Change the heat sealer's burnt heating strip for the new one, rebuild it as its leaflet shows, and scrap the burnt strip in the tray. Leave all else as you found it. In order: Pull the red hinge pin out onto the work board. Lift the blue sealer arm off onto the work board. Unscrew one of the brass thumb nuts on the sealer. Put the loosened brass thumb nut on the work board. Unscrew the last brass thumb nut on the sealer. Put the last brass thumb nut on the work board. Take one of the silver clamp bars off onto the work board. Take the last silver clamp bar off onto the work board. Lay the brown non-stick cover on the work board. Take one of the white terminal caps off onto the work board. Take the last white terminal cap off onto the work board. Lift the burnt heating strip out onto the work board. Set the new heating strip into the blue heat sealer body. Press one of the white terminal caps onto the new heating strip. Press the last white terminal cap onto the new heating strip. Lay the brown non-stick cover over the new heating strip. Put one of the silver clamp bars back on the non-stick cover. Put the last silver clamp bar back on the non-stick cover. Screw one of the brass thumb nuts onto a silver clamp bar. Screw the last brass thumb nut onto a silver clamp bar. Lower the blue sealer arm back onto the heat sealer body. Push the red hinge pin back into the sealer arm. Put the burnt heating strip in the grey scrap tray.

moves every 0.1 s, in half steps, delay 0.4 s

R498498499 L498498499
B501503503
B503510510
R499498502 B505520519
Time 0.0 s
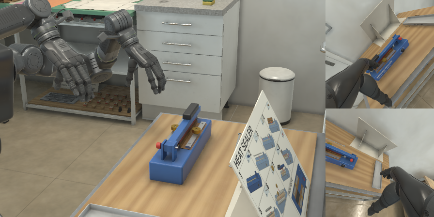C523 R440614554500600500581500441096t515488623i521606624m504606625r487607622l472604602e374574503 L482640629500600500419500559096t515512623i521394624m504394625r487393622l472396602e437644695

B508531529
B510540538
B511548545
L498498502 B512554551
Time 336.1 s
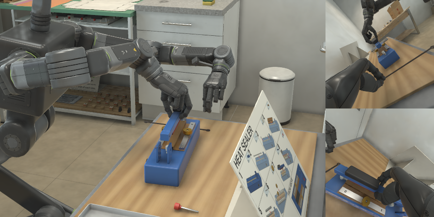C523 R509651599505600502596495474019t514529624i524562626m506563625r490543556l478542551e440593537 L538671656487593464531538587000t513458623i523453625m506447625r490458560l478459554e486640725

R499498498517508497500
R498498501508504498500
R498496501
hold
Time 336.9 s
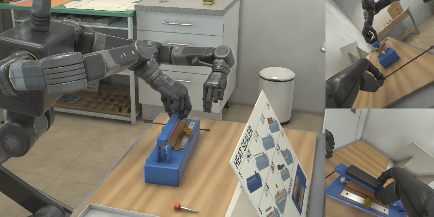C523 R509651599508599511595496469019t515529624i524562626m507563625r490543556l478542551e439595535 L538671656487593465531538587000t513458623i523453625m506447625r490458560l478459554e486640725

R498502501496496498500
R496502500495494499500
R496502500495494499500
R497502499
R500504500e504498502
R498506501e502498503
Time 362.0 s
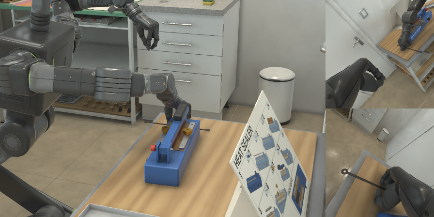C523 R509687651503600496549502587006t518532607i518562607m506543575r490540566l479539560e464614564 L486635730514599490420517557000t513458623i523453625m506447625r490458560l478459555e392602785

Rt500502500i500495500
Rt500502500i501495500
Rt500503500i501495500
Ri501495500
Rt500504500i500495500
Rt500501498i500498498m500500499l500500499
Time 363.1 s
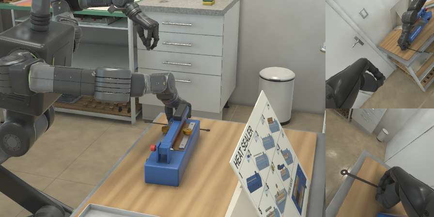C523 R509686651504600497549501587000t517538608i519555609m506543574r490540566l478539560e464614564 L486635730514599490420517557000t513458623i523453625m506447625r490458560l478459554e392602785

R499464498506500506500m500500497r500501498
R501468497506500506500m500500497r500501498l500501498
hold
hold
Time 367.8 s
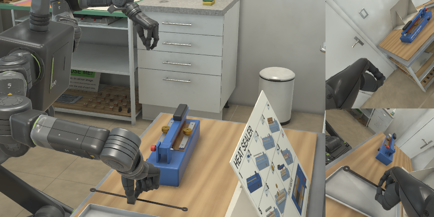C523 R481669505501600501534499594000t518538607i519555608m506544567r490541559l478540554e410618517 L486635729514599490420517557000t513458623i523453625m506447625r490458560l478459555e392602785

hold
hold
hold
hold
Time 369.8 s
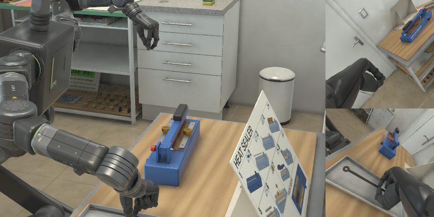C523 R481677500503600499537500593000t518537608i519553608m506544566r490541559l478540554e410621517 L486635729514599490420517557000t513458623i523453625m506447625r490458560l478459555e392602785

R500518500t501512492m500499500
R500512500t500508494i498498500m500499503r500500502l501500501
Rt500500497i497505502m500498507r500499504l501498503
Rt500495498i497511503m500499509r500498508l500499505
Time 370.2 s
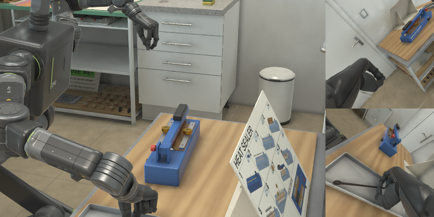C523 R481681500506600497540500592000t518538608i521549605m506545564r490542557l478541552e407622516 L486635729514599490420517557000t513458623i523453625m506447625r490458560l478459554e392602785

Rt500494499i498512503m500499507l500499504
Rm500500504r500499505
Rt500498500i499503500l500500502
Rt500499500
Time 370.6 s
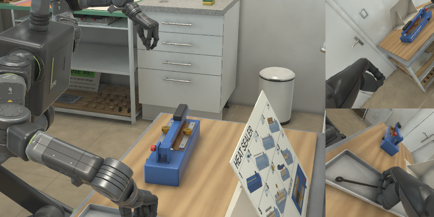C523 R481684500506600497540500592000t517538608i520550605m506544567r490542559l478541553e408623517 L486635729514599490420517557000t513458623i523453625m506447625r490458560l478459555e392602785

Rl500500502
Rl501500501
R500488500
R500470500t500498501l501499501
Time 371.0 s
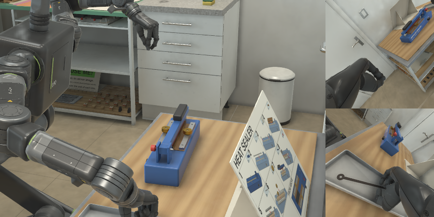C523 R481684501506600497540500592004t518534606i518561608m506543574r490540566l478540557e408623517 L486635730514599490420517557000t513458623i523453625m506447625r490458560l478459554e392602785

R496452509502506499500e480478493
R488442523503516498500t500499500
R474438543504532500500t500501500
R459432561506548499500
R452426577508558498500
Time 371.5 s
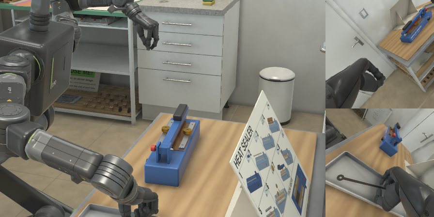C523 R481681500506600497540500591005t518533606i518561608m506543574r490540566l479539559e407623516 L486635729514599490420517557000t513458623i523453625m506447625r490458560l478459555e392602785

R449424583511562496500
R451424587511562496500
R450426585510562494500
R450428585509562495500e402506527
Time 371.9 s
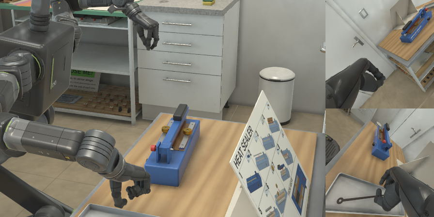C523 R476669509506600498561497579004t518533607i518561608m506543574r490540566l479539560e392618514 L486635729514599490420517557000t513458623i523453625m506447625r490458560l478459555e392602785

R449428586508562493500e413510530
R451428587508562493500
R451428587507562491500
R457436576508556493500
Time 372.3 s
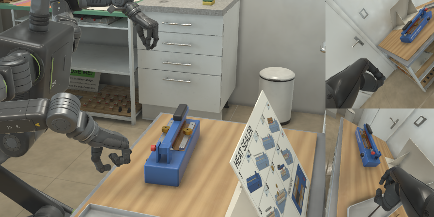C523 R466654525510600501587491548004t518533607i518561608m506543574r490540566l479539560e368618517 L485635730514599490420517557000t513458623i523453625m506447625r490458560l478459555e392602785

R467448561506546494500
R480468537503530498500
R492484518
R500496504
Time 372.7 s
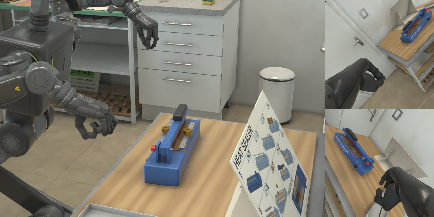C523 R456641541516599499598484509004t518533607i518561608m506543574r490540566l479539560e353619522 L485635730514599490420517557000t513458623i523453625m506447625r490458560l478459555e392602785

hold
hold
hold
hold
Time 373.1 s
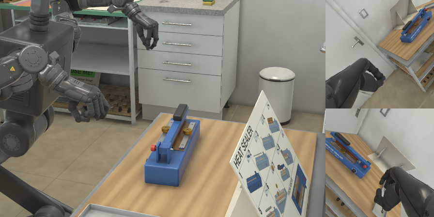C523 R452635548517598498598482491004t518533607i518561608m506543574r490540566l479539560e352619523 L485635730514599490420517557000t513458623i523453625m506447625r490458560l478459555e392602785

hold
R503502498
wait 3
Rt500496500i500503500 Lt501497499i501496501
Rt499491500i499509500 Lt501505501i502490502m500494501r500501502l501500501
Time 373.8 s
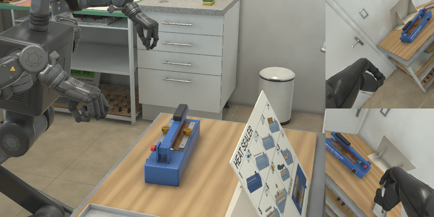C523 R452635548517598498598483491004t518533607i518561608m506543574r490540566l479539560e352619523 L485635730514599490420517557000t513458623i523453625m506447625r490458560l478459555e392602785

Rt499486501i498514500 Lt501520502i503477503m501481502r500502503l500500502
Rt498485503i497516503 Lt501529501i502468502m500475501r500501505l500500503
Rt498488503 Li501475499m500479500r500500504l500500502
Li499485498r500500502l500500502
Li498495498r500500501
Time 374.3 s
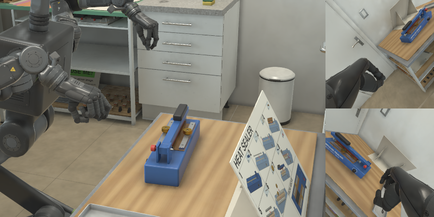C523 R452635548517598498598483491013t517527607i518567608m506543574r490540566l479539560e352619523 L485635730514599490420517557000t513460624i524449626m506444625r490459561l479460555e392602785

Rt500499500 Lm500499499
Lt501500500l501501501
Li500501500
hold
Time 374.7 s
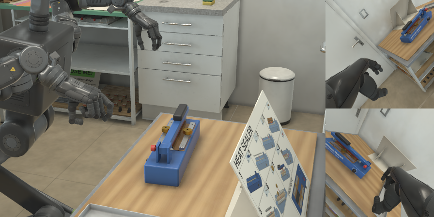C523 R452635548517598498598483491033t515514610i515580611m506543574r490540566l479539560e352619523 L485635730514599490420517557051t514486625i525420626m506420626r490460565l478460558e392602785

hold
hold
hold
L505500501
L507502500
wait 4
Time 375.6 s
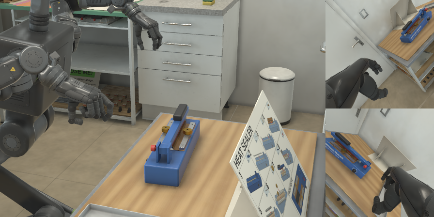C523 R452635548517598498598483491034t515513610i515580611m506543574r490540566l479539560e352619523 L485635730514598490420517557052t515487625i524420626m506420625r490460566l479461559e392602785

hold
hold
hold
hold
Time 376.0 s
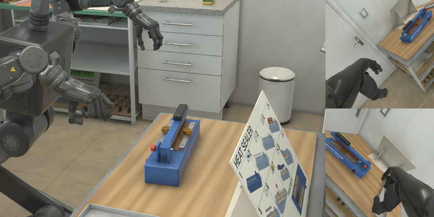C523 R452635548517598498598483491034t515513610i515580611m506543574r490540566l479539560e352619523 L486635730514599490420517557052t515487625i524420626m506420625r490460566l479461559e393602785

hold
hold
hold
hold
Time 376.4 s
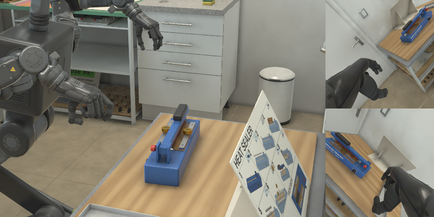C523 R452635548517598498598483491034t515513610i515580611m506543574r490540566l479539560e352619523 L486635730514599490420517557052t515487625i524420626m506420625r490460566l479461559e393602785

hold
hold
hold
hold
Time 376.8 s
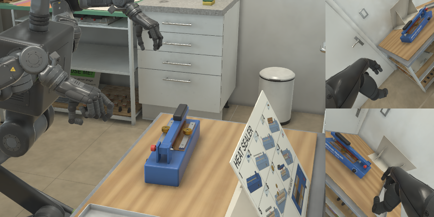C523 R452635548517598498598483491034t515513610i515580611m506543574r490540566l479539560e352619523 L486635730514599490420517557052t515487625i524420626m506420625r490460566l479461559e393602785

done
